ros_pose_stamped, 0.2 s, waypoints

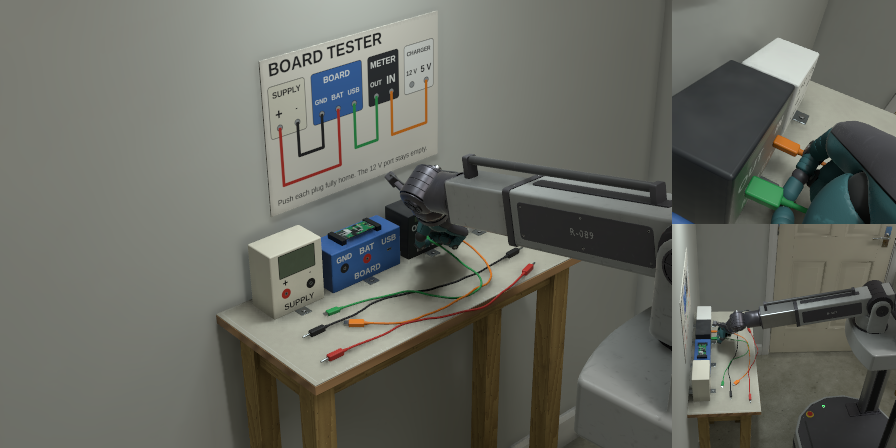R 725 -152 33, 37 5 -93, -4 -100 -7, 0, tips 17 37 104, 20 57 103, 7 32 71, -8 28 65, -17 31 57. Base. Camera -550 1185 1041, 67 -58 -46, -67 -74 -4
pose: {position: {x: 0.7248, y: -0.1520, z: 0.0333}, orientation: {x: -0.981, y: 0.027, z: -0.190, w: 0.033}}
gripper: {position: 0.0000}
thumb: {thumb_x: 0.0174, thumb_y: 0.0374, thumb_z: 0.1036}
index: {index_x: 0.0196, index_y: 0.0574, index_z: 0.1030}
middle: {middle_x: 0.0068, middle_y: 0.0319, middle_z: 0.0705}
ring: {ring_x: -0.0077, ring_y: 0.0281, ring_z: 0.0652}
little: {little_x: -0.0171, little_y: 0.0306, little_z: 0.0570}
base: {forward: 0.0000, left: 0.0000, turn_left: 0.000}

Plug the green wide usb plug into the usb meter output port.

pose: {position: {x: 0.7316, y: -0.1491, z: 0.0324}, orientation: {x: -0.981, y: 0.022, z: -0.188, w: 0.033}}
thumb: {thumb_x: 0.0183, thumb_y: 0.0446, thumb_z: 0.0991}
index: {index_x: 0.0211, index_y: 0.0489, index_z: 0.0986}
middle: {middle_x: 0.0068, middle_y: 0.0318, middle_z: 0.0702}
ring: {ring_x: -0.0078, ring_y: 0.0286, ring_z: 0.0636}
little: {little_x: -0.0167, little_y: 0.0309, little_z: 0.0575}
base: {forward: 0.0001, left: 0.0000, turn_left: 0.000}
